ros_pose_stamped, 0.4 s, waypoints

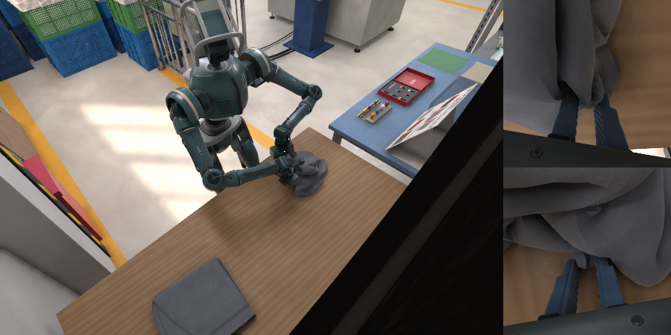R 455 18 815, 2 33 -95, 100 -4 1, 20. L 333 92 819, 2 3 -100, -40 -92 -4, 18. Base. Camera 937 -690 1945, -47 44 -76, 72 69 -5
right_pose: {position: {x: 0.4545, y: 0.0176, z: 0.8147}, orientation: {x: -0.710, y: -0.685, z: -0.122, w: 0.111}}
right_gripper: {position: 0.0199}
left_pose: {position: {x: 0.3332, y: 0.0917, z: 0.8192}, orientation: {x: -0.979, y: 0.202, z: -0.005, w: 0.018}}
left_gripper: {position: 0.0176}
base: {forward: 0.0000, left: 0.0000, turn_left: 0.000}

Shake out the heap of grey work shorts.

right_pose: {position: {x: 0.4593, y: 0.0177, z: 0.8127}, orientation: {x: -0.710, y: -0.685, z: -0.119, w: 0.108}}
right_gripper: {position: 0.0079}
left_pose: {position: {x: 0.3354, y: 0.0959, z: 0.8178}, orientation: {x: -0.979, y: 0.202, z: -0.001, w: 0.017}}
left_gripper: {position: 0.0075}
base: {forward: 0.0000, left: -0.0001, turn_left: 0.000}
